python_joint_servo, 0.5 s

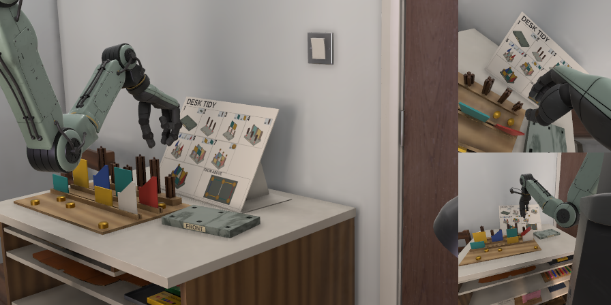R joints -63 18 108 -15 -93 19, 374 499 195, 0 -1 -100, 79 62 -1, 30, tips 20 31 149, 31 80 150, 8 81 150, -14 49 80. Torso joints 731. Base. Camera 451 -1491 581, 6 98 -21, 100 -6 -4
arm.servo_j([-1.099, 0.322, 1.892, -0.262, -1.622, 0.339])
arm.gripper.move(0.030)
arm.move_thumb(0.020, 0.031, 0.149)
arm.move_index(0.031, 0.080, 0.150)
arm.move_middle(0.008, 0.081, 0.150)
arm.move_ring(-0.014, 0.049, 0.080)
torso.move(0.731)
base.move(0.000, 0.000, 0.000)

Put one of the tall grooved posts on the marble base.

arm.servo_j([-1.168, 0.426, 1.682, -0.261, -1.515, 0.380])
arm.gripper.move(0.031)
arm.move_index(0.031, 0.081, 0.151)
